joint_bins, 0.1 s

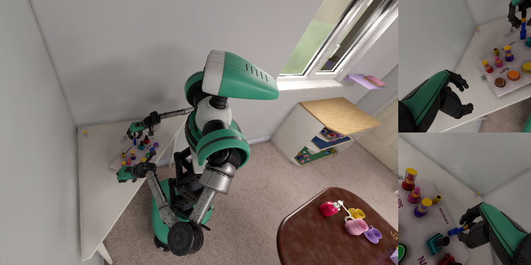R joints -22 32 -10 125 0 -59 30, 367 -244 84, 7 -10 -99, 100 -1 8, 17, tips 15 31 124, 24 62 125, 5 63 125, -10 42 57, -22 41 51. L joints 43 51 -78 123 21 -59 55, 375 74 122, 0 0 -100, -90 43 0, 38, tips 15 -21 125, 24 -73 126, 6 -73 126, -10 -40 66, -21 -39 60. Torso joints 356. Base. Camera 292 571 1019, -28 -66 -70, -96 16 23

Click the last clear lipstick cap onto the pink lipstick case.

129 129 130 134 131 121 127 80 128 128 128 128 128 128 128 128 128 128 128 128 128 128 127 128 128 128 128 128 128 128 101 128 128 128 128 128 128 128 128 128 128 128 128 128 128 128 128 128 128 128
